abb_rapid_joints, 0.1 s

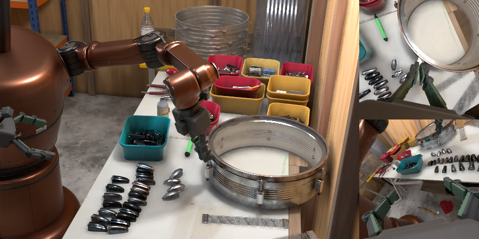R joints 60 57 -16 124 -79 64 -4, 534 -6 148, 8 87 -48, 95 -22 -23, 138. L joints 124 56 -93 46 -90 102 109, 829 358 122, -4 34 -94, 99 11 0, 4. Torso joints 64. Camera 1869 -443 941, -73 50 -47, 56 83 0
T_ROB_R: MoveAbsJ [60.4,57.1,-15.6,124.4,-79.2,64.3,-4.5], vmax, fine, tool0;
T_ROB_R: g_MoveTo 138.0;
T_ROB_L: MoveAbsJ [123.9,56.5,-93.4,46.2,-89.8,102.3,109.2], vmax, fine, tool0;
T_ROB_L: g_MoveTo 4.5;
Set_torso [63.9];

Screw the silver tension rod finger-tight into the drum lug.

T_ROB_R: MoveAbsJ [60.5,57.0,-15.8,124.3,-79.3,64.3,-4.4], vmax, fine, tool0;
T_ROB_L: MoveAbsJ [124.5,66.2,-92.6,63.7,-90.9,93.5,88.9], vmax, fine, tool0;
T_ROB_L: g_MoveTo 0.0;
